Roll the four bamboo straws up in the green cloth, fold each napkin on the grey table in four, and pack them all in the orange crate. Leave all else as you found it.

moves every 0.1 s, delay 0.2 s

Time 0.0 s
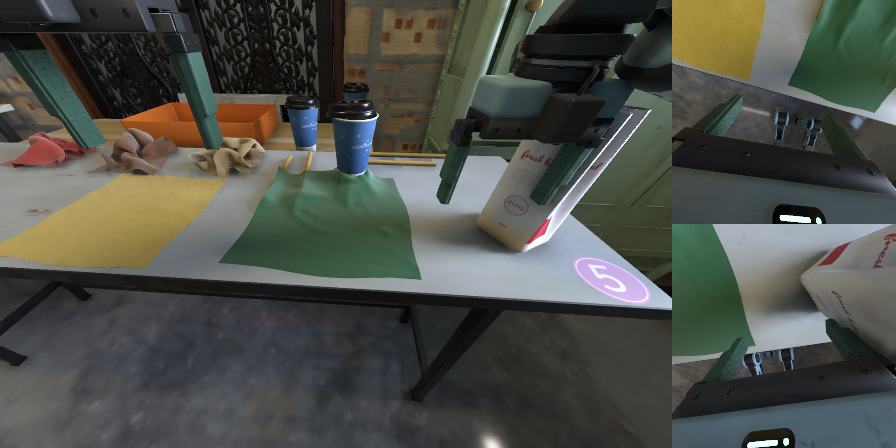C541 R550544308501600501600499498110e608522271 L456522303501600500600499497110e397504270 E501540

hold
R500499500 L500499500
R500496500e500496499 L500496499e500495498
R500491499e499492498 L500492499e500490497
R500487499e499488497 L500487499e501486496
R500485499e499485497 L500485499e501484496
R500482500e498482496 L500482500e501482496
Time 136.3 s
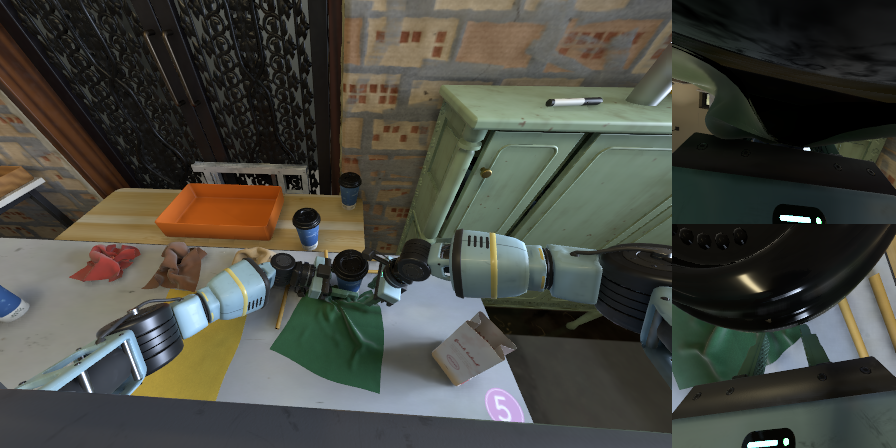C546 R523655324464593510527501596044e604569284 L516650334596527494506500600058e419605281 E503545

R500506500
R500505500
R500503500 L499499500
hold
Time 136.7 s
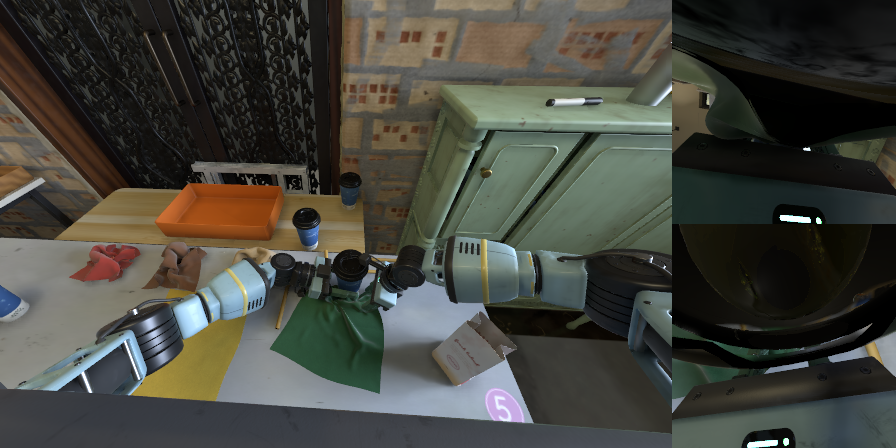C546 R522659324464593510527500596044e602573285 L516650334596527494506500600058e419605281 E503545

R501503499500500500490
R501503499500500500490
hold
hold
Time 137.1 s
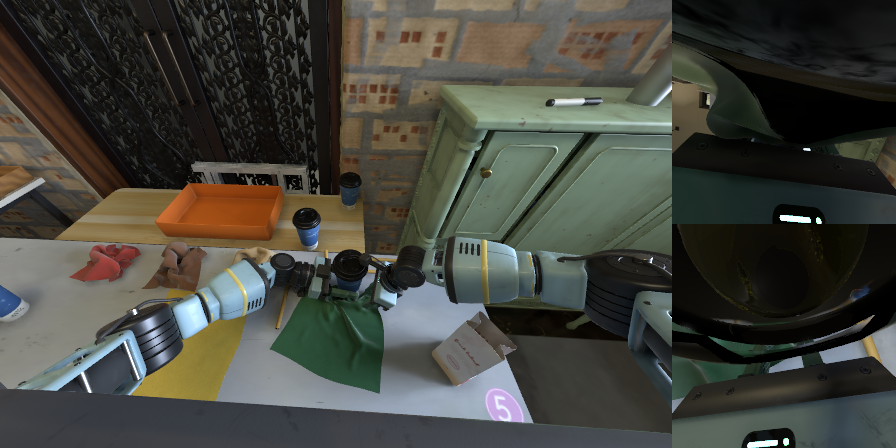C546 R522659324463592510527500596034e602573285 L516650334596526494506500600058e419605281 E503545

R500503499499500499495
hold
hold
hold
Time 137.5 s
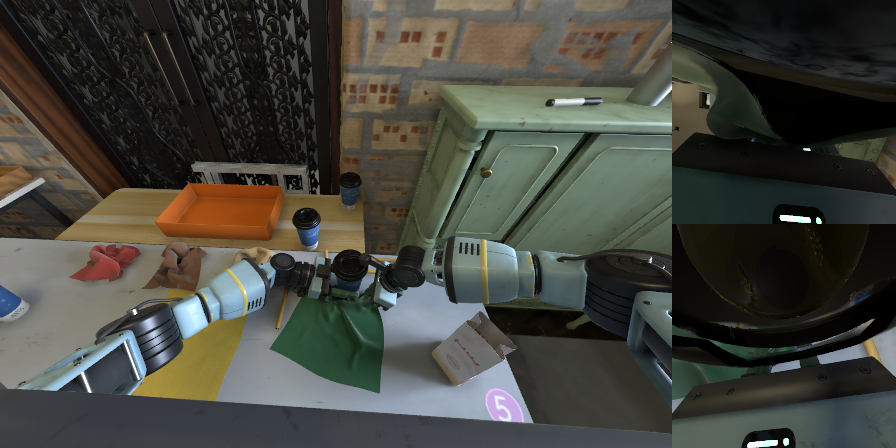C546 R522659324464593510527500596029e602573285 L516650334596526494506500600058e419605281 E503545

R501503499500500500493
hold
hold
hold
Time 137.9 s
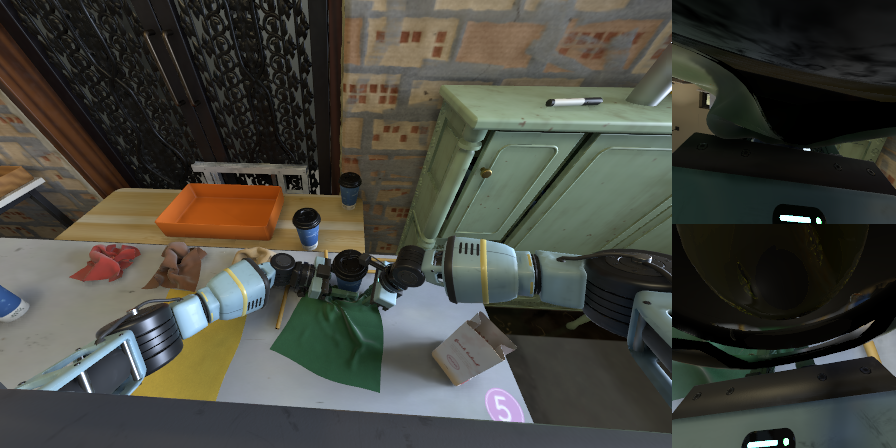C546 R522659324464593510527500596022e602573285 L516650334596526494506500600058e419605281 E503545

R501503499499500500494
hold
hold
hold
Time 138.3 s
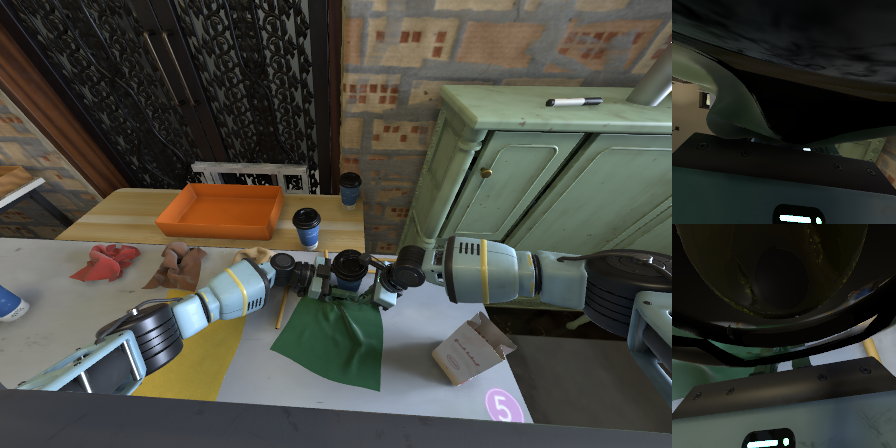C546 R522659324464593510527500596016e602573285 L516650334596526494506500600058e419605281 E503545

R500503499500500499494
hold
hold
hold
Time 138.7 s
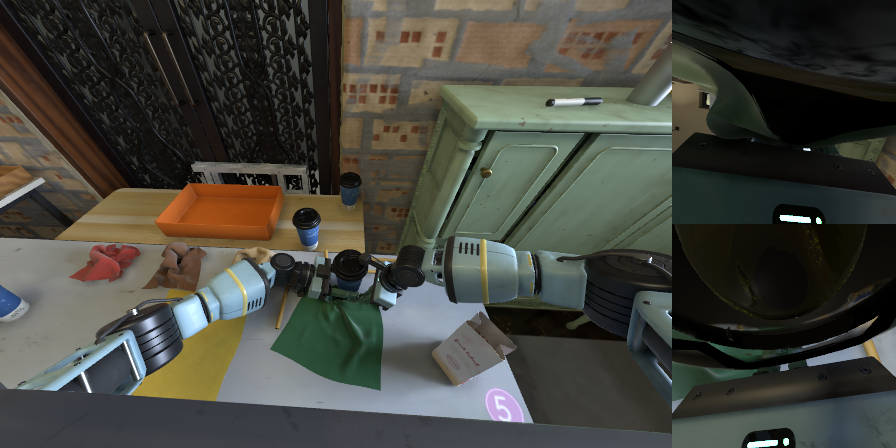C546 R522659325464593510527500596011e602573285 L516650334596526494506500600058e419605281 E503545

R501503498499500500497
R501503498499500500497
hold
hold
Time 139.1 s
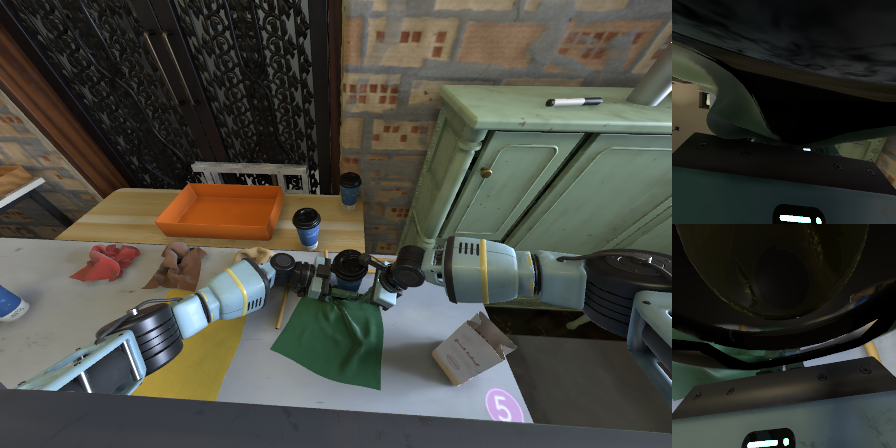C546 R522659324464593510527500596005e602573285 L516650334596526494506500600058e419605281 E503545

R501503499500500500495
hold
hold
hold
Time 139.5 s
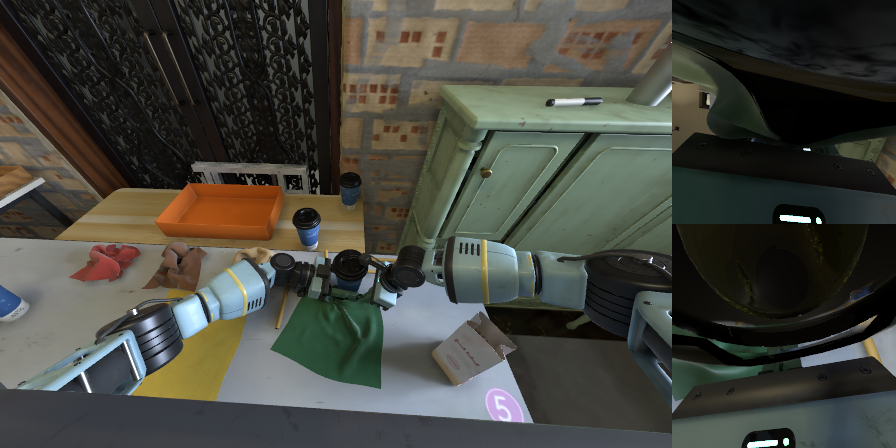C546 R522659324463593510527500596002e602573285 L516650334596526494506500600058e419605281 E503545

hold
hold
hold
hold
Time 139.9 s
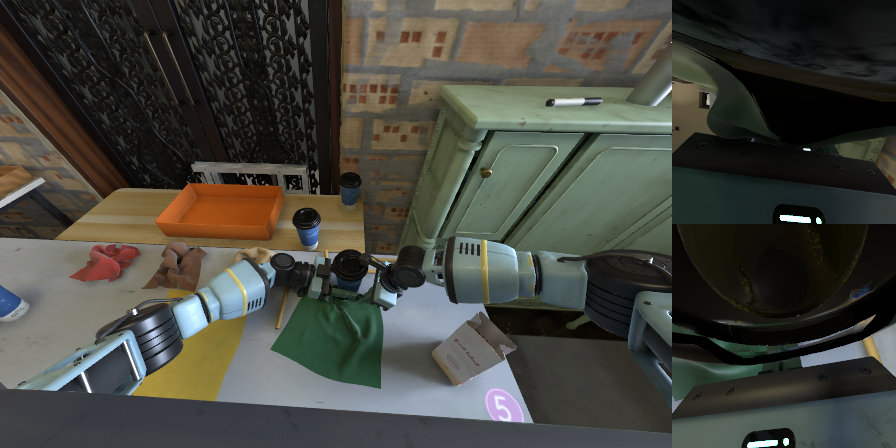C546 R522659324463592510527500596002e602573284 L516650334596526494506500600058e419605281 E503545

R500498495 L500501500
R499493492500501499500 L500502500
R498493494500507500500
R497497497500513501500
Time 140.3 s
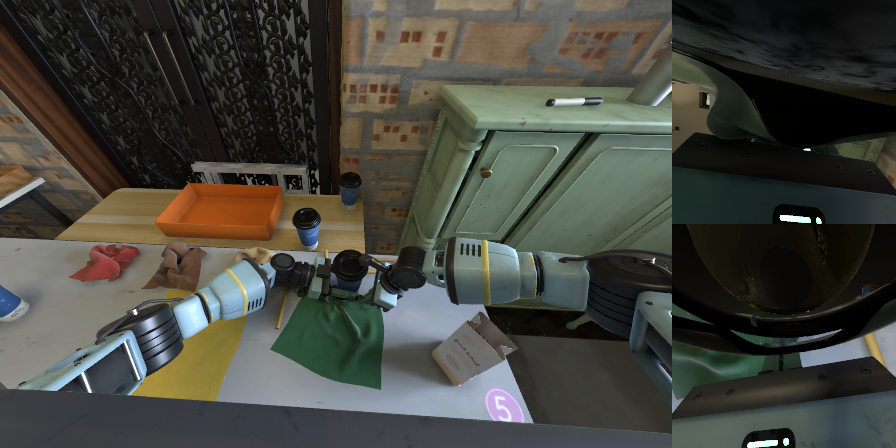C546 R522658323464593510528500596002e603573284 L516650334596526494506500600058e419605281 E503545

R496500498500517501500
R496500498501518501500
R497500497501517501500e500506498
R498500498501517501500
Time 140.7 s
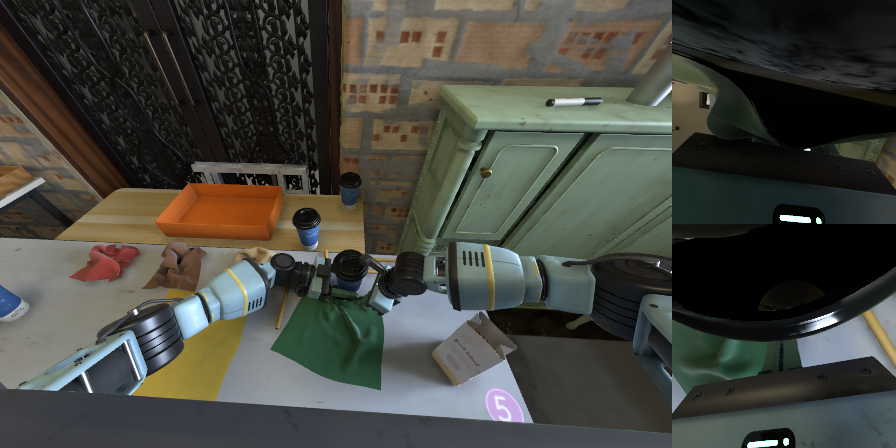C546 R521657322466592518546500589002e604573283 L516650334596526494506500600058e419605281 E503545

R497500498501518501500
R497501498501517501500
R498500499500510501500
hold
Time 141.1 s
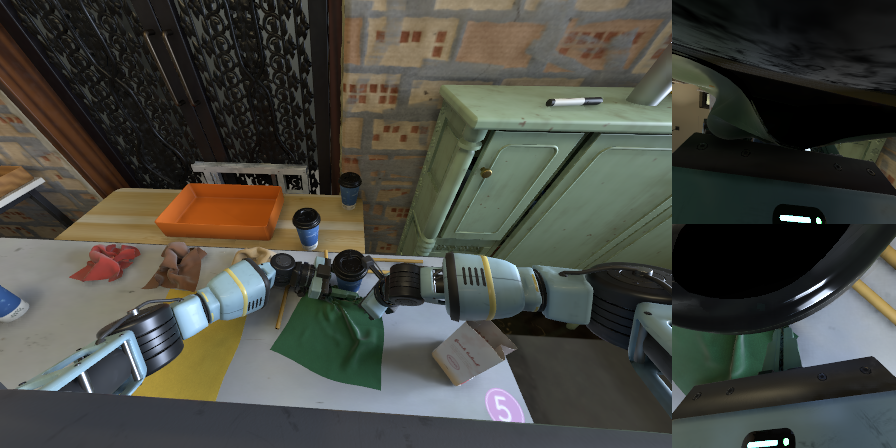C546 R520657320470591527567500574002e604577282 L516650334596526494506500600058e419605281 E503545

R500500500500501500500
hold
R500500500
R499500500
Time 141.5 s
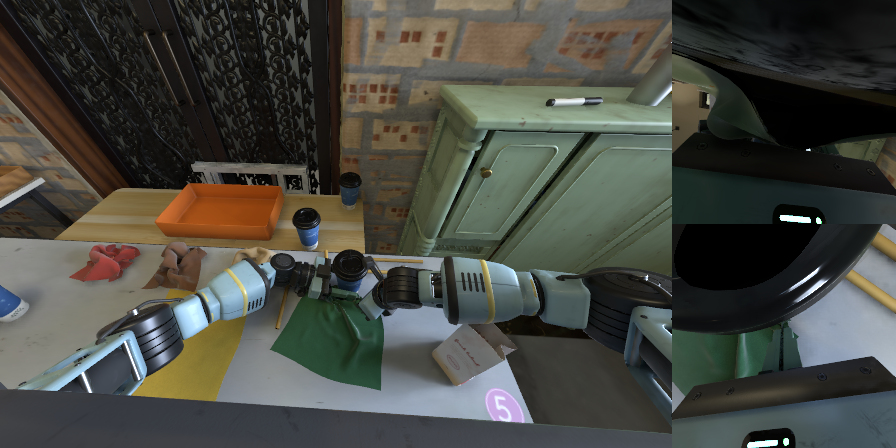C546 R519657320472591529572500570002e603579281 L516650334596526494506500600058e419605281 E503545

R496500496
R493501492
R492501491
R492501492
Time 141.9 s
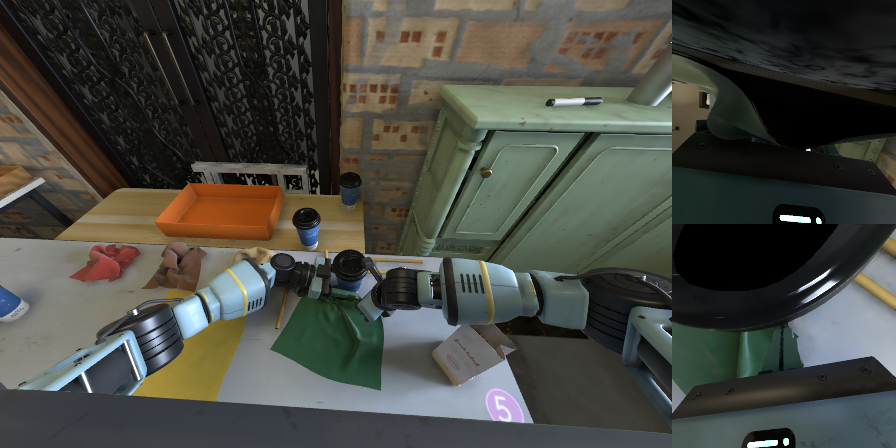C546 R519657320472591529572500570002e603579281 L516650334596526494506500600058e419605281 E503545

R495500495
hold
hold
hold
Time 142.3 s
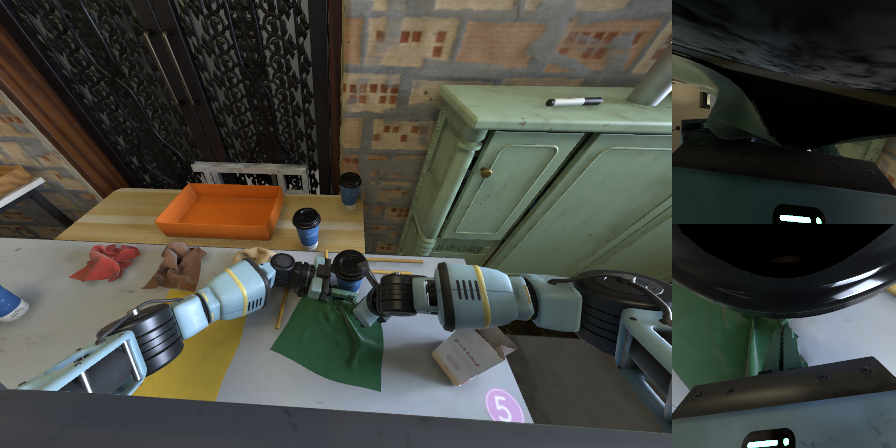C546 R516657317472591529572500569002e602581281 L516650334596526494507500600058e419605281 E503545

R500500496
R500500493
R500500492
R499500491499499500500
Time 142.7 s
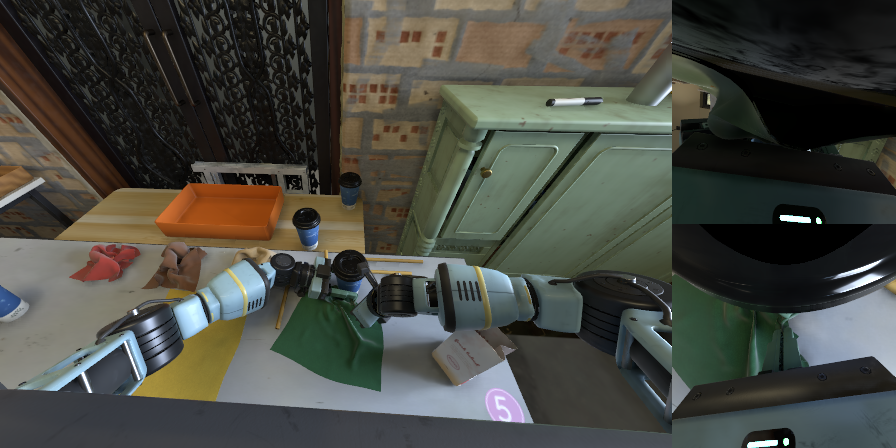C546 R516657316472591530572500569002e602581281 L516650334596526493507500600058e419605281 E503545

hold
hold
R499500496
hold
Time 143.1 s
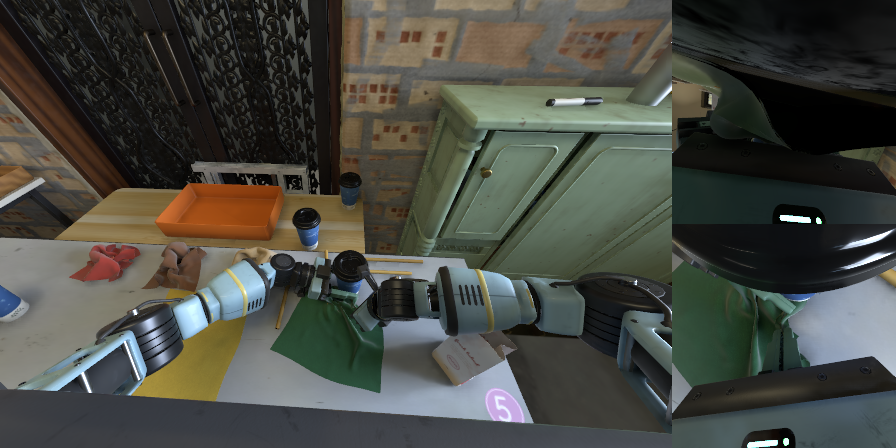C546 R516657314472591530572499569002e602581281 L516650333596526493507500600059e419605281 E503545

hold
R499501494
R499501491
R499500490
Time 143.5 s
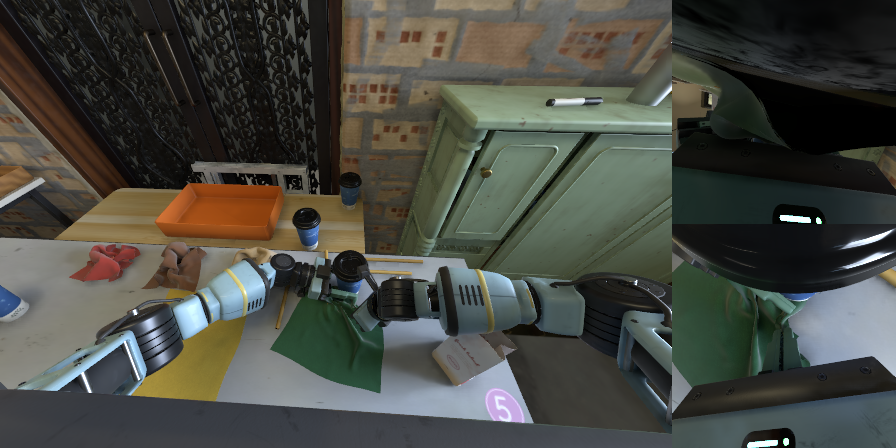C546 R516657314472591530572499569002e602581281 L516650333596526493507500600059e419605281 E503545

R499500490
R499501491
hold
hold
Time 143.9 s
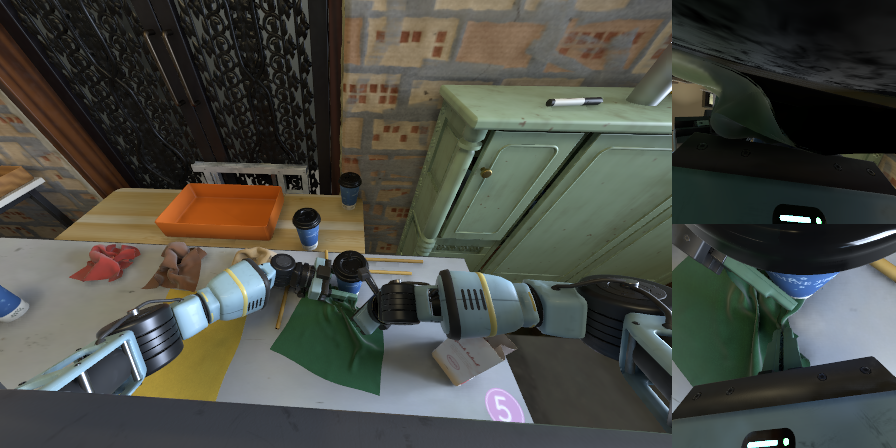C546 R516657313472591531572499569002e603582280 L516650333596526492508501600059e419605281 E503545

hold
R498501490
R498501488
R499501487
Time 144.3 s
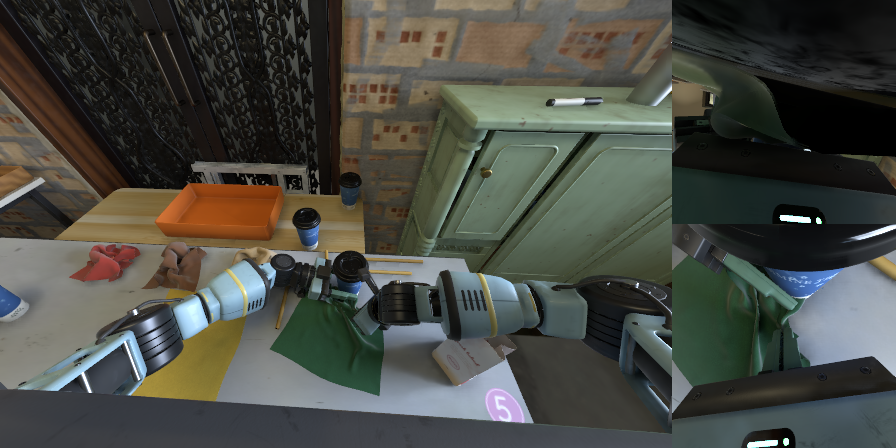C546 R516657313472591531572499569002e603582280 L516650333596526492508501600059e419605281 E503545

R499501486e501498500
hold
hold
hold
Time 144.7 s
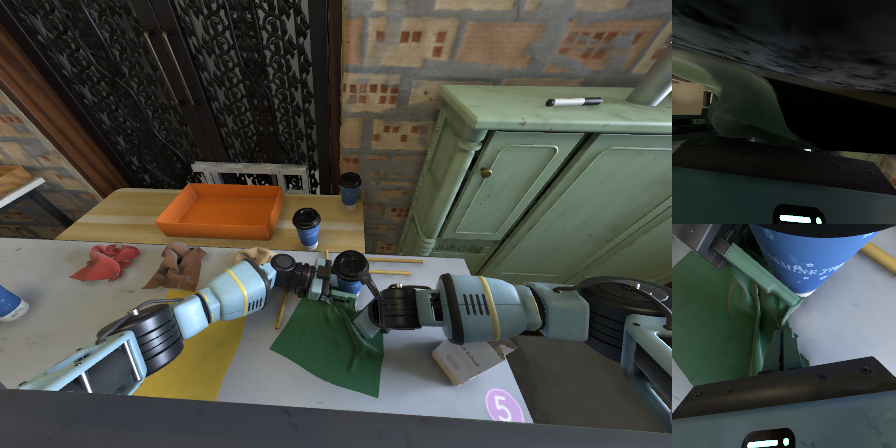C546 R516657311472591532573498569002e603582280 L516650332596526491509501600059e419605281 E503545

R498501487
R498501485
R498502483
R498502483 L499502508
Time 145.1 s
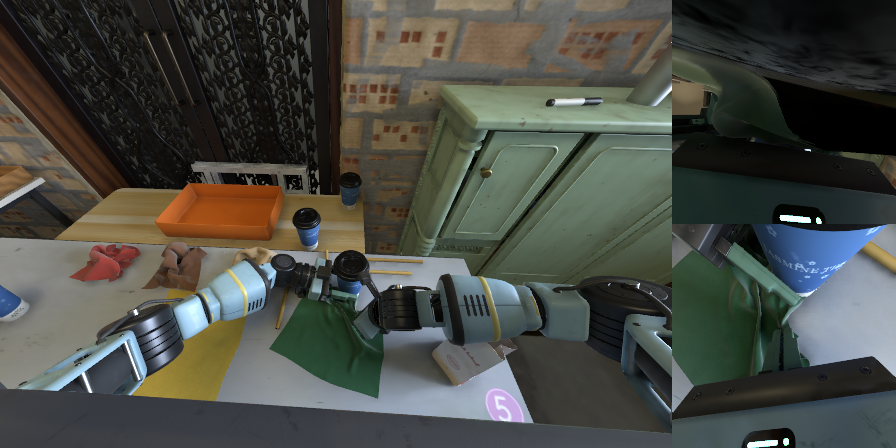C546 R516657310472591532573498568002e603582280 L516650332596526491509501600059e419605281 E503545

R498502484
hold
hold
R496502484
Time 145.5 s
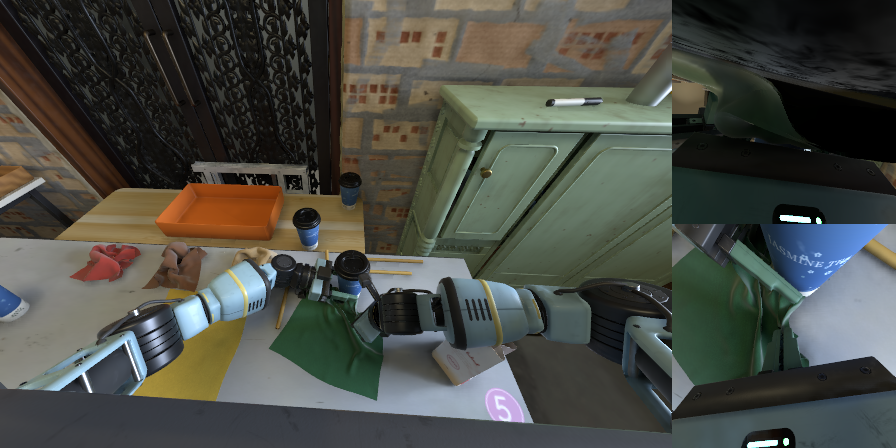C546 R516657309473590533573498568002e604583279 L516650332596526491509501600059e419605281 E503545

R495502482
R494503481
R493503481 L498502511501496501504
hold
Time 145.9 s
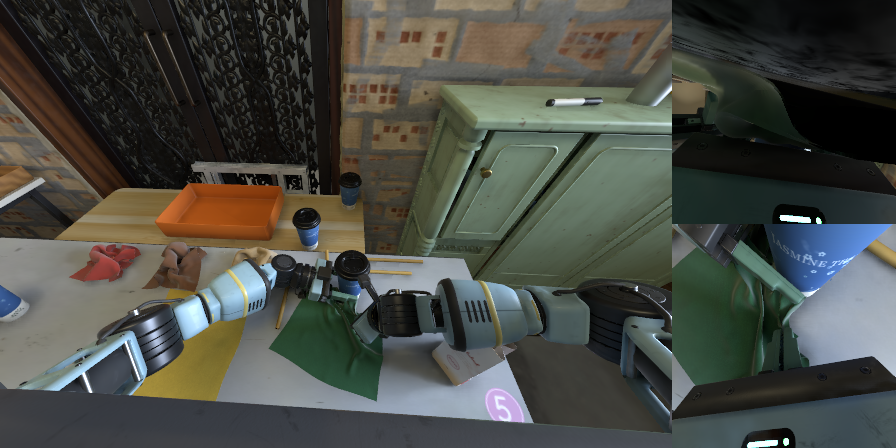C546 R515656309473590533573497568002e603583279 L516650331596526490510501600059e419605281 E503545

R496503483 L499501512
hold
hold
hold
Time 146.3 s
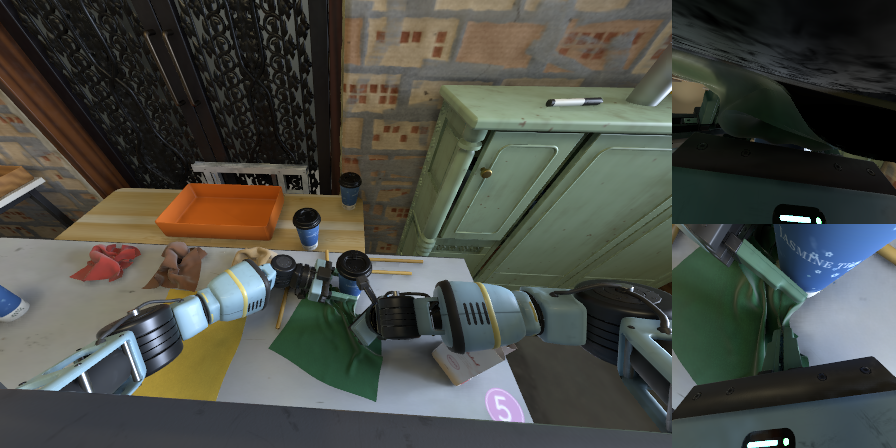C546 R515656308473590533574497568002e603584279 L516650331596526490510502600060e419605281 E503545

hold
R494503482
R492503480
R491503478
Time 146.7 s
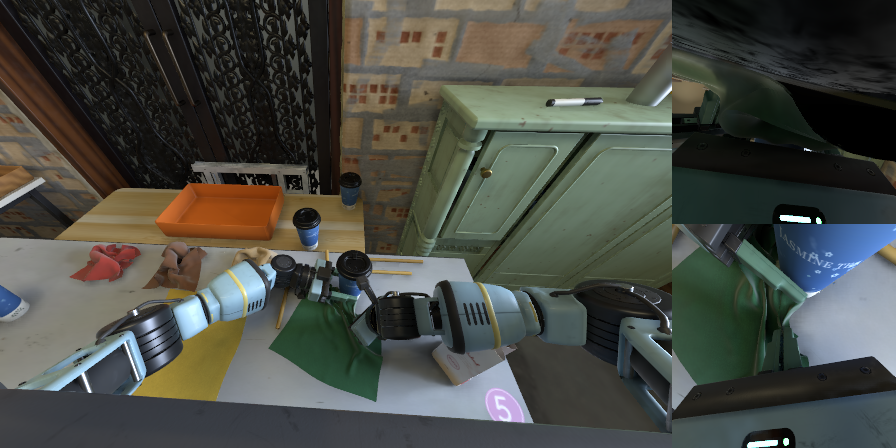C546 R515656308473590533574497568002e603584279 L516650331596526490510502600060e419605281 E503545

R491503478
R492503478
R493503479
hold
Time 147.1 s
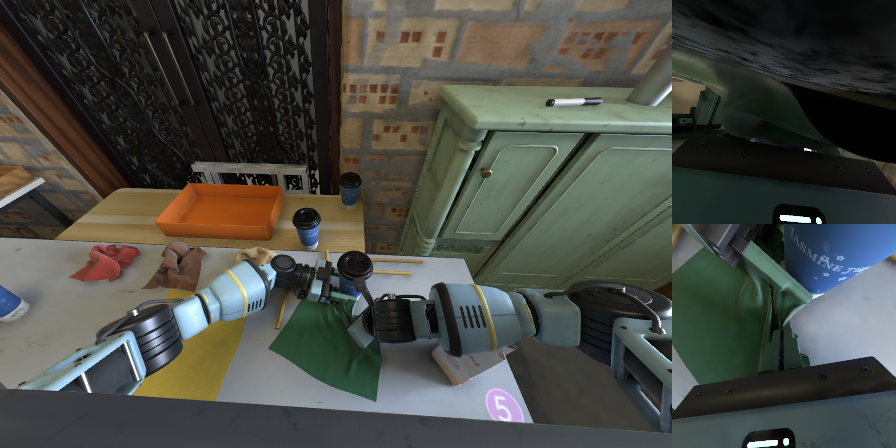C546 R513656307474590534574496567003e601585280 L516650331596526489511502599060e419605281 E503545

hold
R496503485
R497503491
R498502496
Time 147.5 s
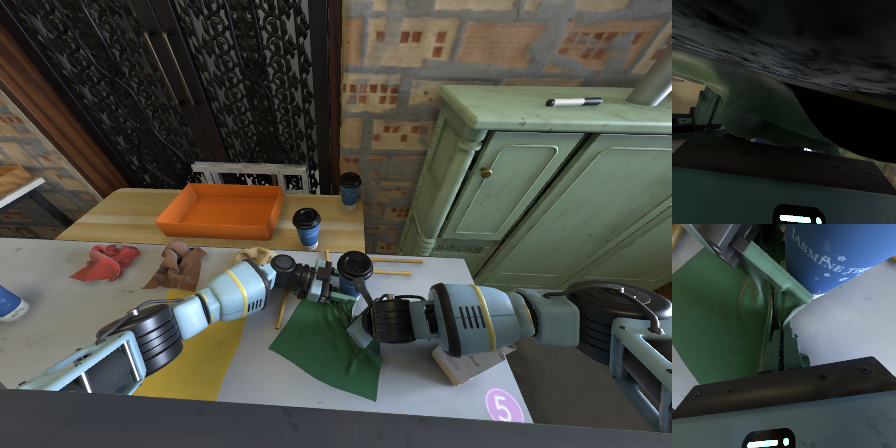C546 R513656307474590534574496567003e601585280 L516650331596526489511502599060e419605281 E503545

R500501501
R501501506
R502501508e500492504
R502500510 L499500508
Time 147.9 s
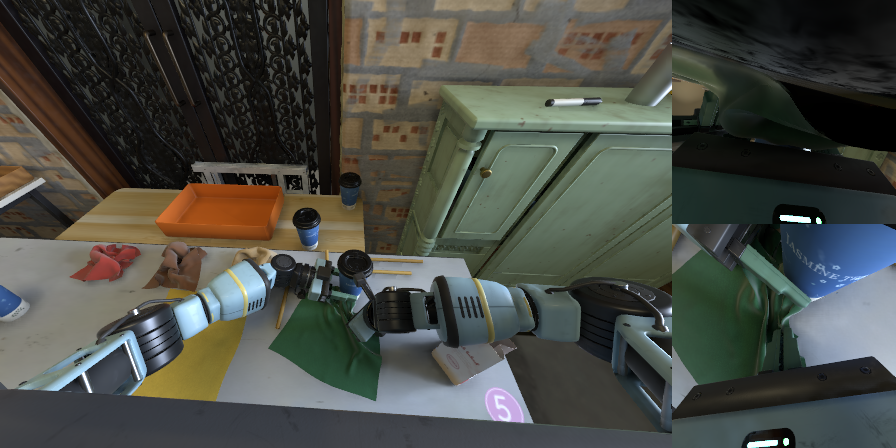C546 R513657310472591531573499569002e601584281 L516650332596526491509502600060e419605282 E503545

R503500512
R503500514
R504499514 L500499501501500500504
R506499510502495502500
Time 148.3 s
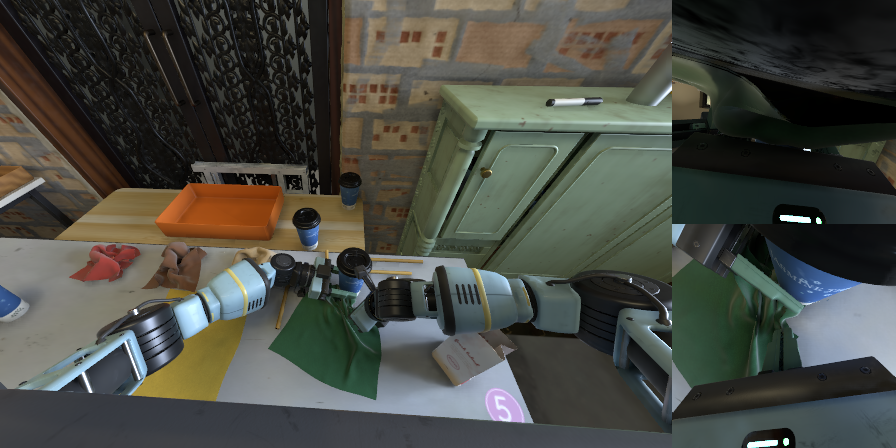C546 R514657314472592529572500570002e601581282 L516650334596527493507501600058e419605281 E503545

R509499507503491503500 L500499500500500499500
R510499505503489503500
R509499504503488504500
R509499504503488504500
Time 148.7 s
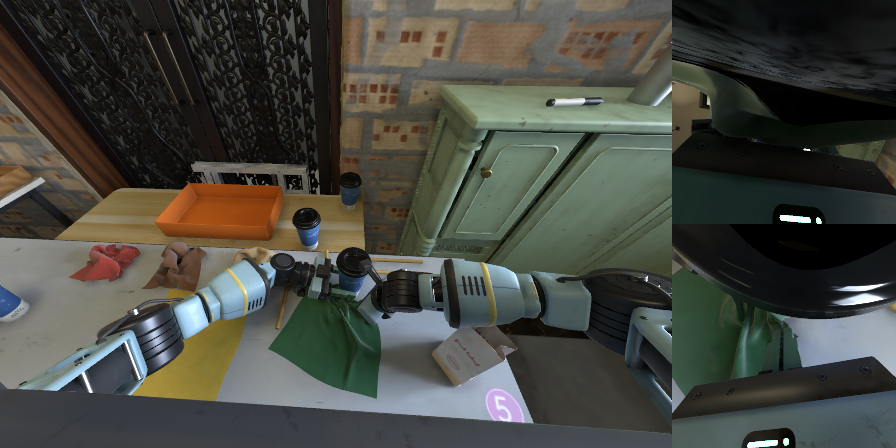C546 R517656318467590529565500576002e604579281 L516650334596526494507500600058e419605281 E503545

R509499504502489503500 L500499500500500500504
R505499502501494502500
R502500500501498501500e502496501
hold
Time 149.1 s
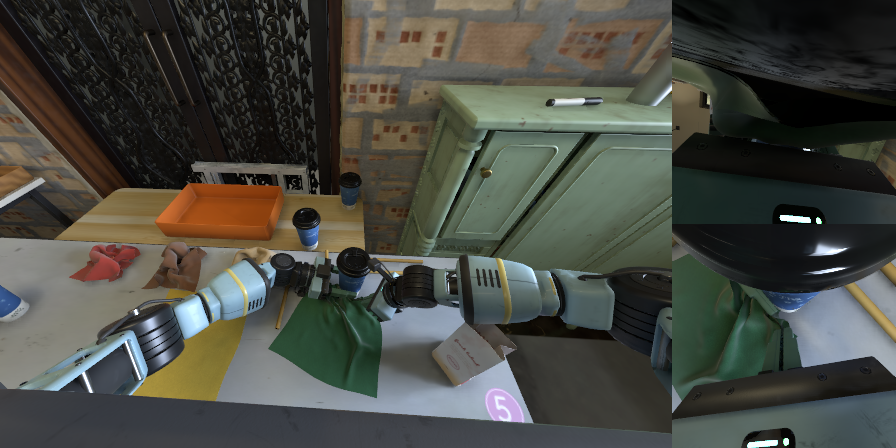C546 R521656320458587526553500585002e609576279 L516650334596526494507500600058e419605281 E503545

R500500500
hold
L500500500500500500490
hold
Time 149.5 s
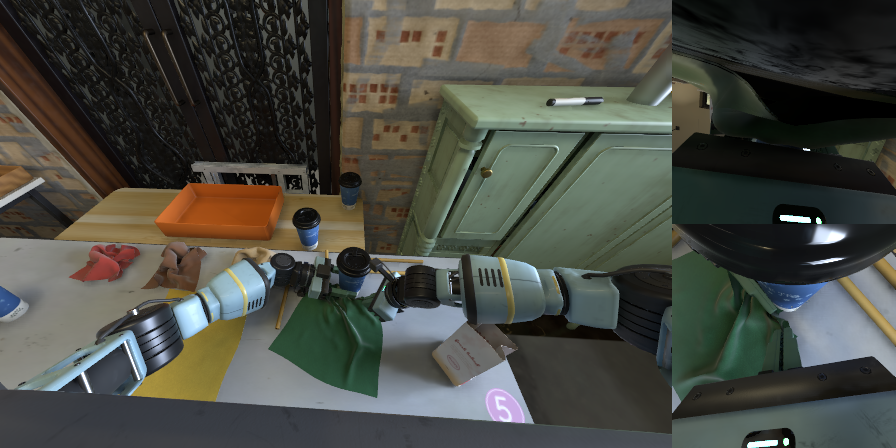C546 R521655320457587526551500586002e609574279 L516650334596526494506500600057e419605281 E503545

L500500499500500500511
hold
hold
hold
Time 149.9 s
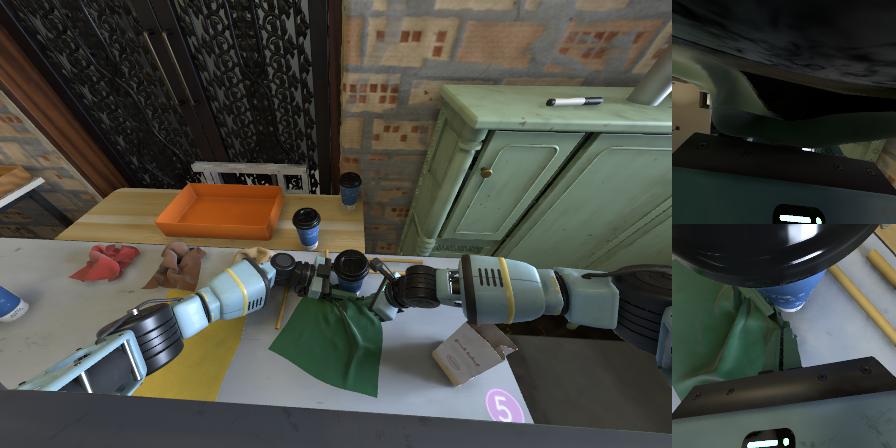C546 R521655320457587526551500586002e609574279 L516650334596526494507500600067e419605281 E503545

L500501500500500500533
hold
L500500500
hold
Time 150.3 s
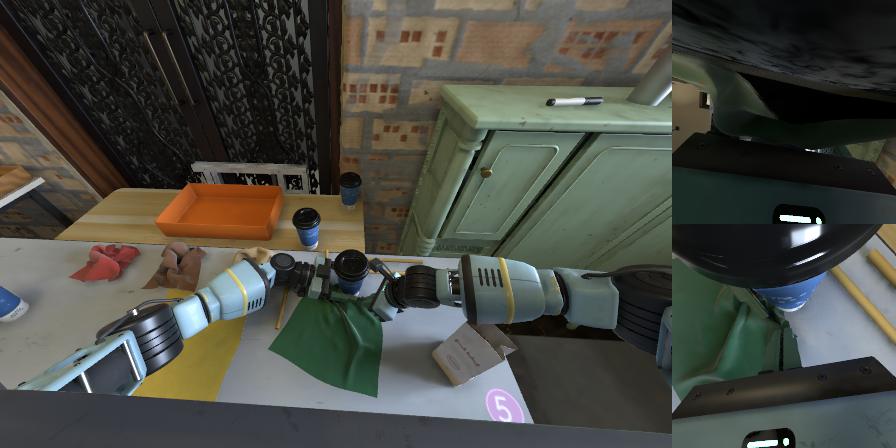C546 R521655320457587526551500586002e609574279 L516650334596526494506500600088e419605281 E503545

L496498500
L484492500
L473486500e473490498
L469484500e470488497
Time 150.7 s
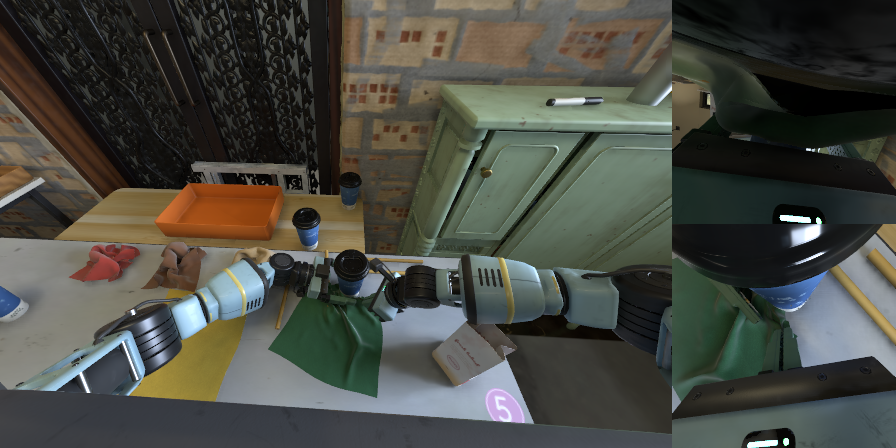C546 R521655320457587526551500586002e609574279 L514649334596526494507500600100e418605281 E503545

L472483500500500502490e472486498
L482480500500500508500e472477505
L490474501501500514484
L494474500501500517500
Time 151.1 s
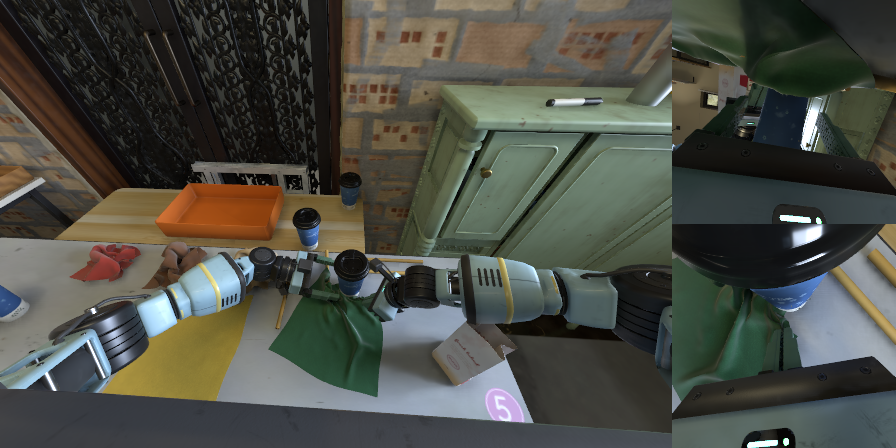C546 R521656320457587526551500586002e609574279 L502642334595529494506500600090e406600280 E503545

L494474500501500517490
L493474500501501517500
L493474501501501517490
L493473501500500518500
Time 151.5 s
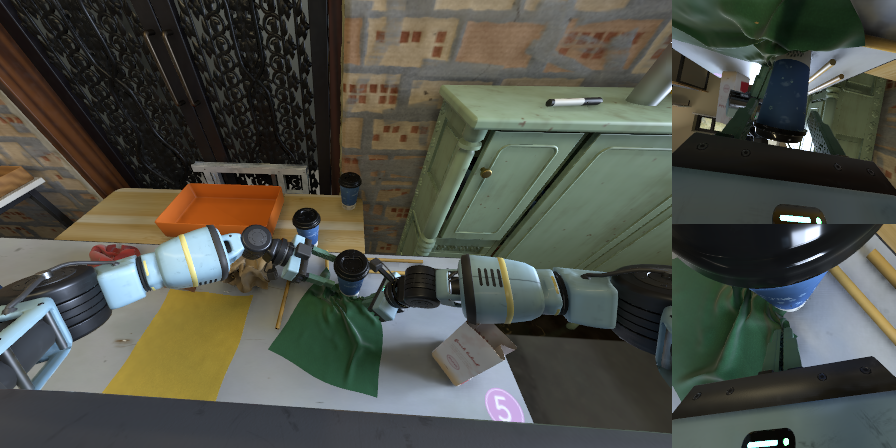C546 R521656320457587526551500586002e609574279 L499631334585552495506500600070e397584287 E503545

L494476500501501517500
L498483499502506514500
L503491498503511511495
L505493498503512510500e518483512
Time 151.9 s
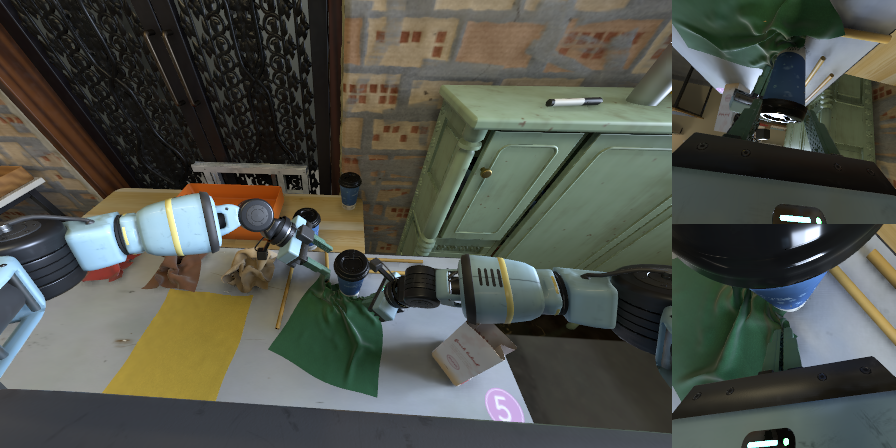C546 R521656320457587526551500586002e609574279 L497620334570572495508499600060e396565294 E503545

L505493498503512510500
L504493498503512510500
L504494498504512510495
L504493499504512510500
